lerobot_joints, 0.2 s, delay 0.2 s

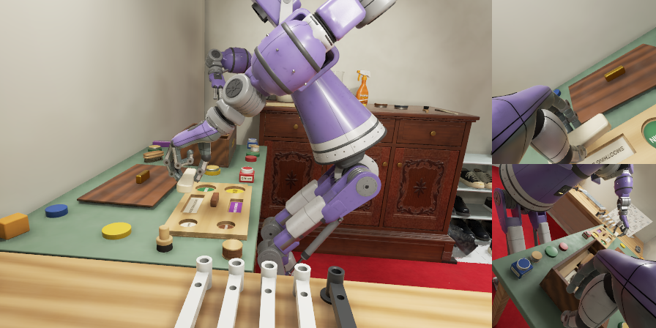R joints 126 84 -94 112 128 -86 -84, 360 -297 933, 0 0 -100, -35 94 0, 26, tips 15 26 124, 24 67 126, 6 67 125, -10 40 66. L joints 79 123 -90 130 45 -8 49, 310 445 844, 10 -6 -99, -99 -5 -10, 25, tips 15 -27 124, 24 -67 125, 6 -67 126, -11 -42 57. Torso joints 359. Base. Camera 123 1139 1072, 8 -96 -27, -100 -9 4
{"right_j1.pos": 126.5, "right_j2.pos": 83.5, "right_j3.pos": -94.4, "right_j4.pos": 111.6, "right_j5.pos": 127.5, "right_j6.pos": -85.7, "right_j7.pos": -83.8, "right_grip.pos": 27, "right_thumb_x.pos": 14.8, "right_thumb_y.pos": 26.1, "right_thumb_z.pos": 124.1, "right_index_x.pos": 23.7, "right_index_y.pos": 67.4, "right_index_z.pos": 125.8, "right_middle_x.pos": 6.2, "right_middle_y.pos": 67.2, "right_middle_z.pos": 125.5, "right_ring_x.pos": -10.3, "right_ring_y.pos": 40.1, "right_ring_z.pos": 65.6, "left_j1.pos": 79.2, "left_j2.pos": 123.0, "left_j3.pos": -89.5, "left_j4.pos": 129.5, "left_j5.pos": 45.5, "left_j6.pos": -7.8, "left_j7.pos": 49.5, "left_grip.pos": 26, "left_thumb_x.pos": 15.1, "left_thumb_y.pos": -27.5, "left_thumb_z.pos": 124.4, "left_index_x.pos": 23.8, "left_index_y.pos": -67.1, "left_index_z.pos": 125.1, "left_middle_x.pos": 6.1, "left_middle_y.pos": -66.9, "left_middle_z.pos": 125.5, "left_ring_x.pos": -10.6, "left_ring_y.pos": -42.3, "left_ring_z.pos": 56.6, "t1.pos": 359.2, "forward.pos": 0.0, "left.pos": 0.0, "turn_left.pos": 0.0}

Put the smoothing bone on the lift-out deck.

{"right_j1.pos": 126.5, "right_j2.pos": 83.6, "right_j3.pos": -94.4, "right_j4.pos": 111.7, "right_j5.pos": 127.5, "right_j6.pos": -85.7, "right_j7.pos": -83.8, "right_grip.pos": 27, "right_thumb_x.pos": 14.9, "right_thumb_y.pos": 25.5, "right_thumb_z.pos": 124.0, "right_index_x.pos": 23.6, "right_index_y.pos": 67.4, "right_index_z.pos": 125.8, "right_middle_x.pos": 6.2, "right_middle_y.pos": 67.2, "right_middle_z.pos": 125.5, "right_ring_x.pos": -10.3, "right_ring_y.pos": 40.3, "right_ring_z.pos": 65.2, "left_j1.pos": 94.0, "left_j2.pos": 120.4, "left_j3.pos": -105.5, "left_j4.pos": 128.9, "left_j5.pos": 36.8, "left_j6.pos": -10.2, "left_j7.pos": 50.4, "left_grip.pos": 10, "left_thumb_x.pos": 15.4, "left_thumb_y.pos": -39.5, "left_thumb_z.pos": 121.4, "left_index_x.pos": 22.5, "left_index_y.pos": -62.4, "left_index_z.pos": 124.0, "left_middle_x.pos": 6.4, "left_middle_y.pos": -59.9, "left_middle_z.pos": 123.4, "left_ring_x.pos": -10.7, "left_ring_y.pos": -42.4, "left_ring_z.pos": 56.5, "t1.pos": 359.2, "forward.pos": 0.1, "left.pos": 0.0, "turn_left.pos": 0.0}
